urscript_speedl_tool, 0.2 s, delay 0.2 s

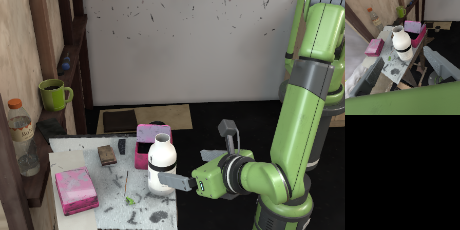R 42 491 577, -56 47 68, 77 0 64, 104. Camera 608, 2 54 84, 100 -3 0

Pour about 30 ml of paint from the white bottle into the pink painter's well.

speedl(in_tool([0.001, 0.005, 0.149, 0.00, 0.00, 0.00]), a=5)
rq_move(0)
